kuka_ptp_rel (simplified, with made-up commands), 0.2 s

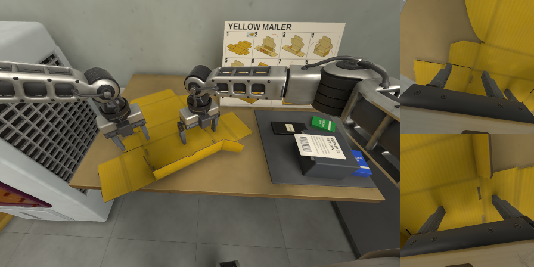R joints 79 16 -96 79 -99 78 -139, 479 -43 15, 1 0 -100, 39 -92 0, 109. L joints 98 37 -119 98 -86 63 -99, 453 167 37, 2 -4 -100, 39 -92 5, 69. Torso joints 463. Base. Head -6 50. Camera 114 -8 452, 64 -7 -76, -11 -99 0

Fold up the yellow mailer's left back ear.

R: PTP_REL {A1 0.01, A2 0.09, A3 0.03, A4 0.05, A5 0.03, A6 -0.01, A7 -0.06}
R: GRIP(110.0)
L: PTP_REL {A1 -1.85, A2 1.50, A3 0.22, A4 -3.12, A5 0.04, A6 -1.39, A7 -4.36}
L: GRIP(80.0)
